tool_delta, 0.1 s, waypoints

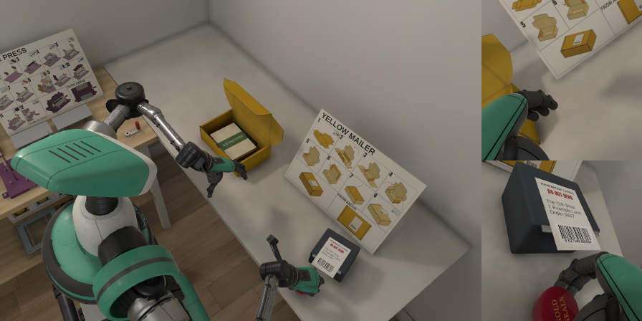R 182 1228 464, -1 100 0, 98 1 19, 49, tips 15 15 124, 24 79 125, 6 78 125, -10 43 56, -22 42 51. L -52 1129 767, 7 99 -14, -83 -2 -55, 96, tips 15 21 118, 21 -115 119, 4 -115 120, -13 -116 116, -28 -113 96. Base. Camera 2061, -1 79 61, 100 1 0

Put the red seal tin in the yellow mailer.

R501500445500500488486t501514498i499493499m500492498r500501500l500500500 L500500500500500500500t500500500i500500501m500500500r500499500l501499499 B500500500
